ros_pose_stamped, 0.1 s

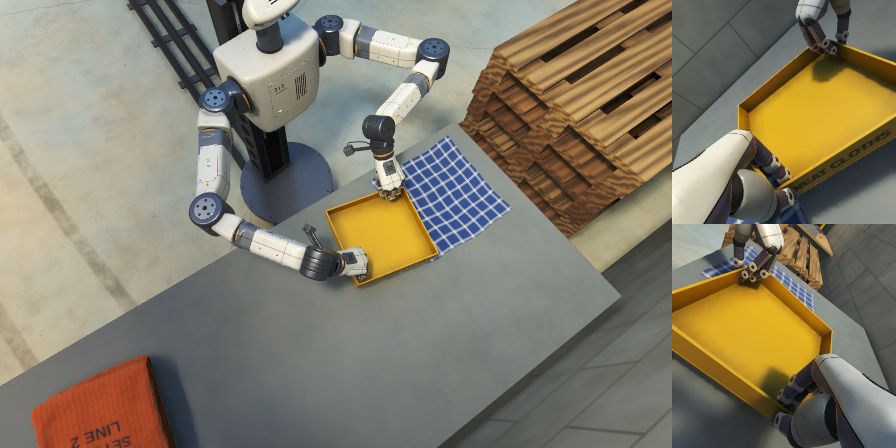R 654 -233 875, 0 0 -100, 33 94 1, 0, tips 15 39 124, 20 52 125, 5 52 125, -13 53 121, -28 51 110. L 548 6 876, 0 -1 -100, -95 31 0, 0, tips 14 -39 125, 20 -51 126, 5 -52 124, -13 -53 122, -28 -53 109. Base. Camera 881 -526 2006, -28 29 -91, 68 73 2
right_pose: {position: {x: 0.6537, y: -0.2331, z: 0.8747}, orientation: {x: 0.167, y: 0.986, z: 0.003, w: 0.000}}
right_gripper: {position: 0.0000}
right_thumb: {thumb_x: 0.0148, thumb_y: 0.0392, thumb_z: 0.1240}
right_index: {index_x: 0.0201, index_y: 0.0521, index_z: 0.1247}
right_middle: {middle_x: 0.0050, middle_y: 0.0524, middle_z: 0.1251}
right_ring: {ring_x: -0.0128, ring_y: 0.0525, ring_z: 0.1209}
right_little: {little_x: -0.0283, little_y: 0.0515, little_z: 0.1100}
left_pose: {position: {x: 0.5485, y: 0.0058, z: 0.8764}, orientation: {x: 0.587, y: -0.810, z: 0.002, w: 0.004}}
left_gripper: {position: 0.0000}
left_thumb: {thumb_x: 0.0143, thumb_y: -0.0385, thumb_z: 0.1248}
left_index: {index_x: 0.0200, index_y: -0.0510, index_z: 0.1257}
left_middle: {middle_x: 0.0048, middle_y: -0.0524, middle_z: 0.1241}
left_ring: {ring_x: -0.0126, ring_y: -0.0530, ring_z: 0.1218}
left_little: {little_x: -0.0283, little_y: -0.0531, little_z: 0.1093}
base: {forward: 0.0000, left: 0.0000, turn_left: 0.000}

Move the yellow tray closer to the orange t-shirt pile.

right_pose: {position: {x: 0.6520, y: -0.2514, z: 0.8751}, orientation: {x: 0.151, y: 0.989, z: 0.003, w: 0.001}}
right_gripper: {position: 0.0005}
right_thumb: {thumb_x: 0.0182, thumb_y: 0.0714, thumb_z: 0.1080}
right_index: {index_x: 0.0196, index_y: 0.0373, index_z: 0.1178}
right_middle: {middle_x: 0.0043, middle_y: 0.0435, middle_z: 0.1207}
right_ring: {ring_x: -0.0121, ring_y: 0.0488, ring_z: 0.1191}
right_little: {little_x: -0.0263, little_y: 0.0480, little_z: 0.1087}
left_pose: {position: {x: 0.5382, y: -0.0192, z: 0.8786}, orientation: {x: 0.604, y: -0.797, z: 0.003, w: 0.001}}
left_thumb: {thumb_x: 0.0210, thumb_y: -0.0756, thumb_z: 0.1048}
left_index: {index_x: 0.0195, index_y: -0.0336, index_z: 0.1177}
left_middle: {middle_x: 0.0050, middle_y: -0.0459, middle_z: 0.1209}
left_ring: {ring_x: -0.0116, ring_y: -0.0482, ring_z: 0.1204}
left_little: {little_x: -0.0261, little_y: -0.0489, little_z: 0.1080}
